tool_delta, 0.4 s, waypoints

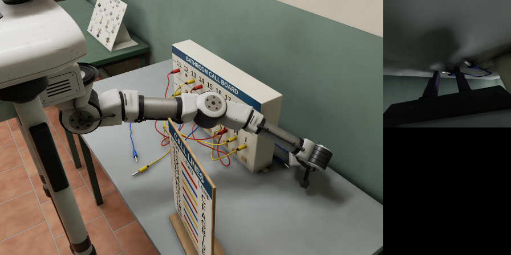R 371 870 943, 1 69 72, -100 0 2, 35. Base. Camera 885, -1 60 80, 100 2 0

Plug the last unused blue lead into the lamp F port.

R500500500500501499465 B500500500
